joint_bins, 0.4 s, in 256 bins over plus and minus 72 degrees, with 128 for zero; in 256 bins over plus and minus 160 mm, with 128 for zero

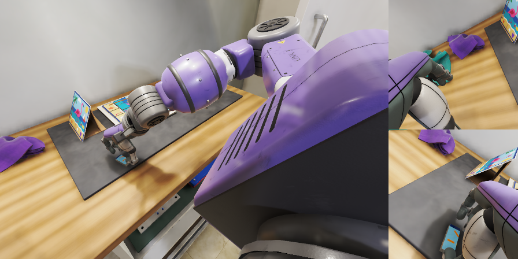R joints -30 108 47 126 49 -46 76, 499 -245 29, 4 15 -99, 100 -2 3, 31, tips 16 15 107, 16 78 107, 7 44 74, -10 40 66. L joints 120 14 -63 113 56 -116 81, 484 -31 206, 0 0 -100, -100 0 0, 96, tips 15 12 123, 21 -106 124, 4 -106 125, -13 -107 122. Torso joints 314. Base. Head -61 40. Camera 158 -74 405, 38 -67 -64, -87 -49 0

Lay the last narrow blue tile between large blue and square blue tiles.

127 129 128 128 126 129 130 82 128 128 128 128 128 128 128 128 128 128 128 128 128 128 128 128 128 128 128 255 128 128 128 128 128 128 128 128 128 128 128 128 128 128 128 128 128 128
